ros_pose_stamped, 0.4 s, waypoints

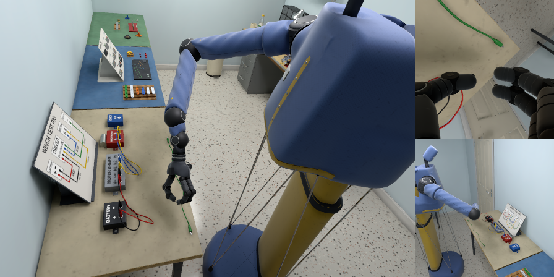R 474 160 108, -13 60 -79, -78 43 45, 24, tips 0 -24 159, 15 23 160, -15 23 160. Base. Camera 407 807 1017, -1 -77 -64, -99 -9 13
pose: {position: {x: 0.4740, y: 0.1603, z: 0.1078}, orientation: {x: -0.435, y: 0.841, z: 0.311, w: 0.086}}
gripper: {position: 0.0244}
thumb: {thumb_x: 0.0000, thumb_y: -0.0241, thumb_z: 0.1587}
index: {index_x: 0.0152, index_y: 0.0226, index_z: 0.1605}
middle: {middle_x: -0.0152, middle_y: 0.0229, middle_z: 0.1599}
base: {forward: 0.0000, left: 0.0000, turn_left: 0.000}

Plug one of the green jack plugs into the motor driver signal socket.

pose: {position: {x: 0.4323, y: 0.1866, z: 0.0900}, orientation: {x: -0.707, y: 0.692, z: 0.134, w: 0.059}}
gripper: {position: 0.0248}
thumb: {thumb_x: 0.0000, thumb_y: -0.0239, thumb_z: 0.1587}
index: {index_x: 0.0152, index_y: 0.0226, index_z: 0.1604}
middle: {middle_x: -0.0152, middle_y: 0.0233, middle_z: 0.1600}
base: {forward: -0.0001, left: 0.0001, turn_left: 0.000}
